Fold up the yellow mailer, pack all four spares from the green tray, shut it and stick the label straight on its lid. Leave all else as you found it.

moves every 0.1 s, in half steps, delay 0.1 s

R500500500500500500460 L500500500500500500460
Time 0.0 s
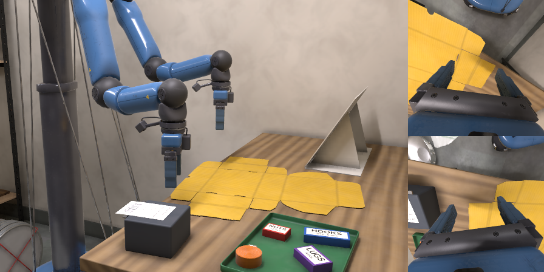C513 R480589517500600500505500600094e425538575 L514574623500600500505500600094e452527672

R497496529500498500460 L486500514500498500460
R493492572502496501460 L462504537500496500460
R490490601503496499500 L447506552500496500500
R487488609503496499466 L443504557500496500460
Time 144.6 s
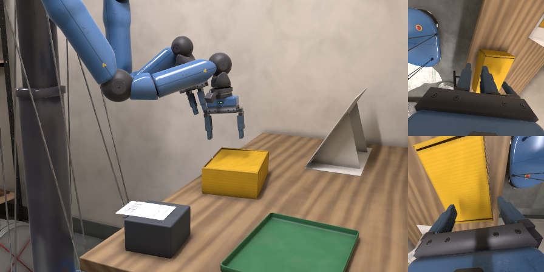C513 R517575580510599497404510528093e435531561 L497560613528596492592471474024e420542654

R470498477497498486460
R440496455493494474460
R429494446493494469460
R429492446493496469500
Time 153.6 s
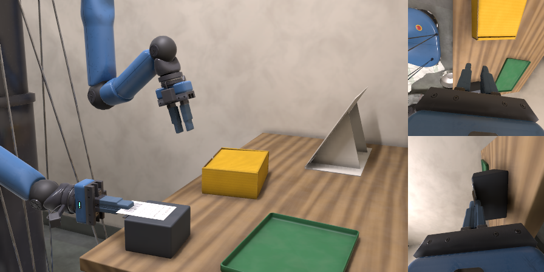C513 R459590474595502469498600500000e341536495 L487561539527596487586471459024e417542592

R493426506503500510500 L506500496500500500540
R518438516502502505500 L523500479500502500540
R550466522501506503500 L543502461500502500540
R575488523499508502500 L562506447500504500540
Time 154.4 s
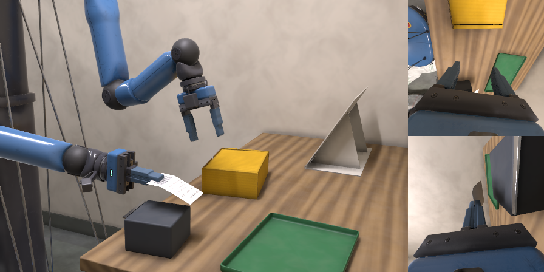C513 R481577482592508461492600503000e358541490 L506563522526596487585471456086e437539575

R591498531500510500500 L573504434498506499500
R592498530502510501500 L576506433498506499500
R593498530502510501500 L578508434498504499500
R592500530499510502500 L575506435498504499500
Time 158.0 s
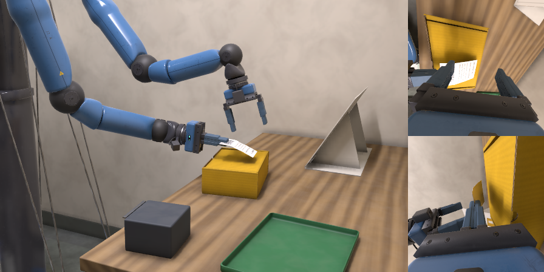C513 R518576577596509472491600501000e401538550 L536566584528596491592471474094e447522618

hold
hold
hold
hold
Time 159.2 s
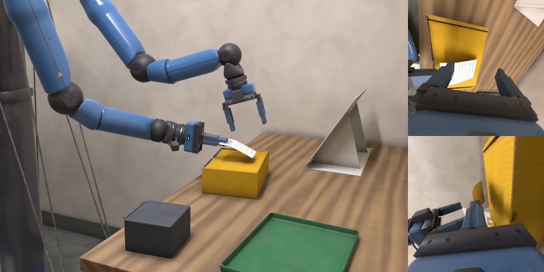C513 R518576573596509472491600503000e401539549 L535565580528596492592471474094e447522617

hold
hold
R497506490 L503516465500500500460
R496514483 L509534433500500500460
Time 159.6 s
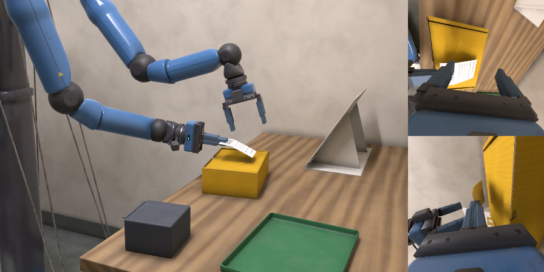C513 R518577573596509472492600503000e401539549 L536567577528596492592471474094e448521616

R495518479500498500500 L511538423500500500460
R497520480 L509538428
R498522488 L507546455501498498460
R499520497 L506556485501498498460
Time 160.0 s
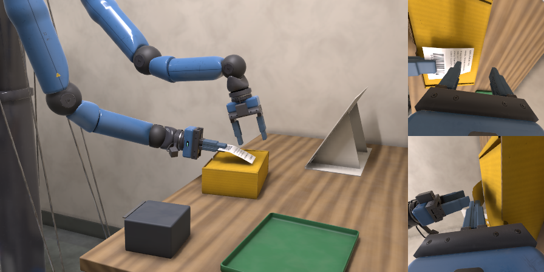C513 R517581568596509473492600503000e400539547 L538577563528596493592471474054e452513607

R497520501501500503500 L503556499498500499460
R497518503 L501550503498500499460
R497510501 L502534501500500500460
R500502500 L500520500500500500464
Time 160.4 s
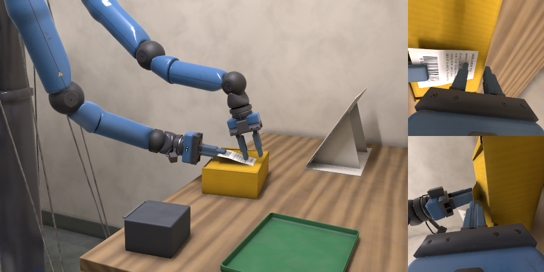C513 R517585569596510473490599503000e402538548 L538587563528596493592471475021e455510606

L500514500
R500500500499500502512 L500514500
L500514500
hold
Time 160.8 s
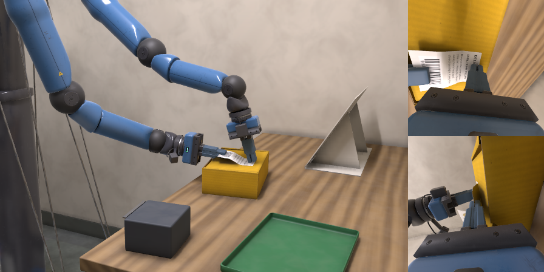C513 R517585569596511474489599503000e402538548 L538589563528596492592471475000e456508605

hold
hold
hold
hold
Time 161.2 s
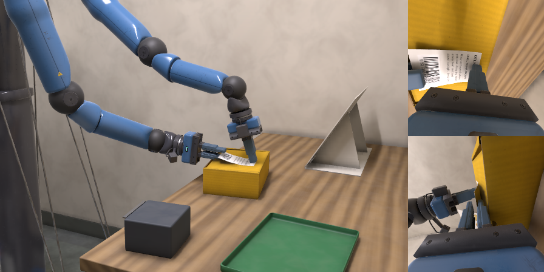C513 R516585569596511473490599503012e402538548 L538589562528596492592471475000e456508605

hold
R503500499
R497500501
R471500508501500503500
R442498516
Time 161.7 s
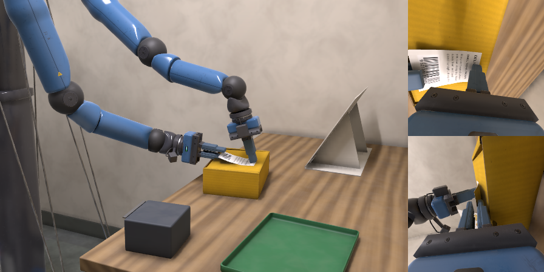C513 R516585569596511473490599503012e401539548 L538589562528596492592471475000e456508605

R430496520501500503500
R435500517502500505488
R467530508503500510500
R500558500503500510500
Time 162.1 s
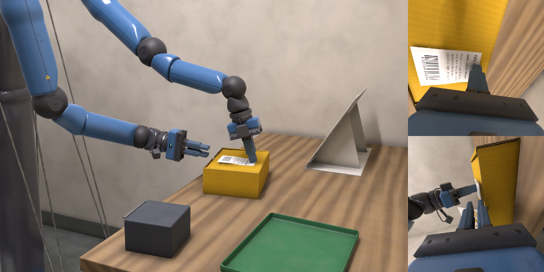C513 R501585573595515474486599504011e390541543 L538589562529596492592470475000e456508605

R523550496502500507500
R529528492 L497510503
R519512495 L483510506
R507504498 L466510510
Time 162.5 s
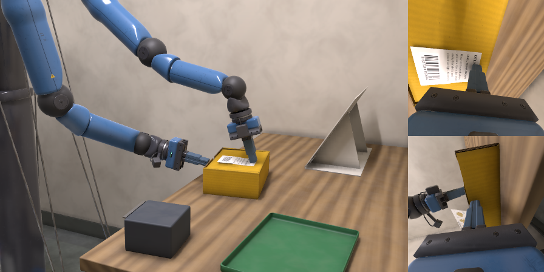C513 R504594572595519474482598505000e395540546 L538589562529595492592470475000e456509605

L454512514
L448512516
L448512516
L449512514
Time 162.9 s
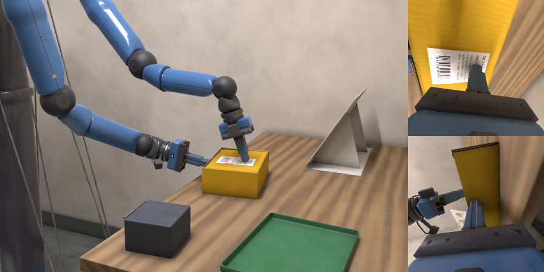C513 R505594572595519474481598505000e395540547 L530589565531595492591468475000e444522611

L449514514
L449512514
L449512514
L454512514
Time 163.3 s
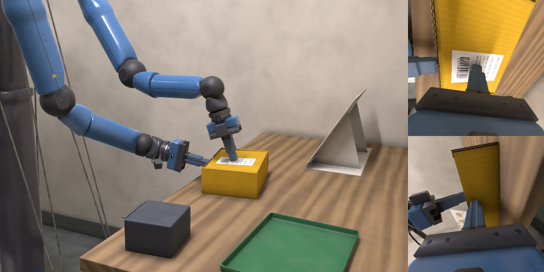C513 R505594572595519474481598505000e395540547 L521589567530595492591468475000e435529615

L468512509
hold
hold
hold
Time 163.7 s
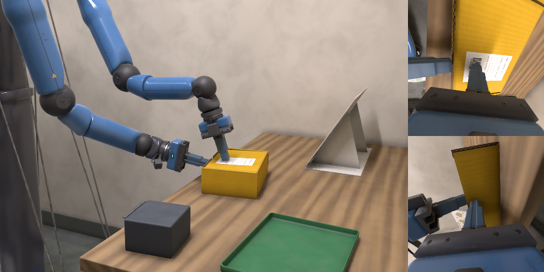C513 R505594572595519474481598505000e396540547 L517590568530595492592469475000e432531617

R484492492 L493472517
R462488481 L495434535
R454490458 L503422559
R455488439500500500540 L503434581502500501540
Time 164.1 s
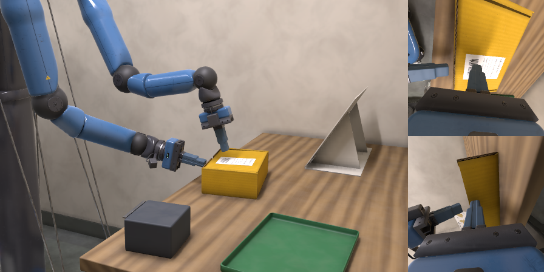C513 R498593567595520474481598505000e387542541 L517579576529595492592470475000e431532620

R458476432503500510540 L502442589502500501540
R458460436505500519540 L502444587500500500540
R458446443508502524540 L503448581500500500540
R460440450507500526540 L502454572502500501540
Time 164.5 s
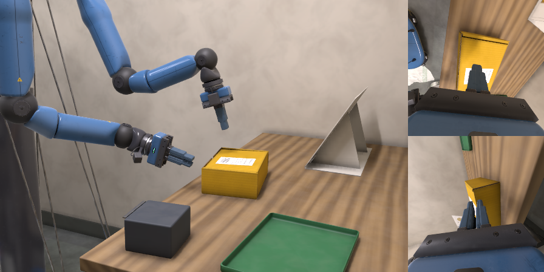C513 R490586554592530474471595508016e374542531 L517568593529595492592470475003e430534626

R475456471504500517540 L499472545501500503540
R491480490502500507540 L499490519499500502540
R499496497501500503540 L502498505500500500540
R501500498500500500527 L502500501502500501540
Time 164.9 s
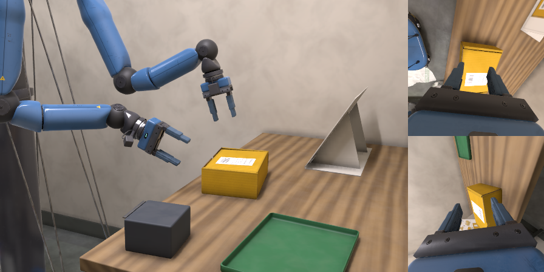C513 R485579549588541476460591511081e364541526 L518563601528596492592471475068e430534629

hold
hold
hold
hold
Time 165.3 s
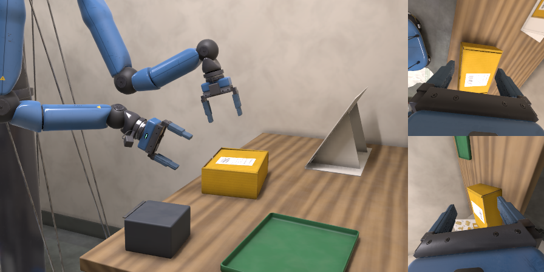C513 R485579549588541476461591511093e364541526 L518563601528596493592471474094e430534629

R501500503 L499500502
R501500503
L499500502
hold
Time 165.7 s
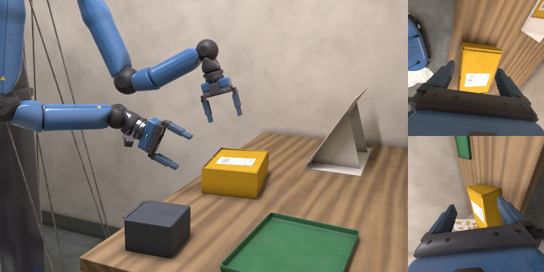C513 R485579549588541476461591511093e364541526 L518563601528596493592471474094e430534629

hold
hold
hold
hold
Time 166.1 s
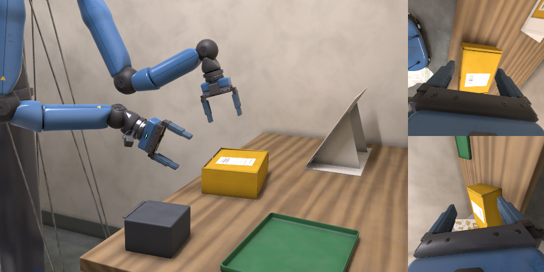C513 R485579549588541476461591511093e364541526 L518563601528596493592471474094e430534629

hold
hold
hold
hold
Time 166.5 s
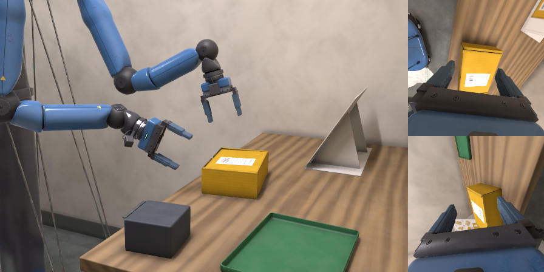C513 R485579549588541476461591511093e364541526 L518563601528596493592471474094e430534629

done
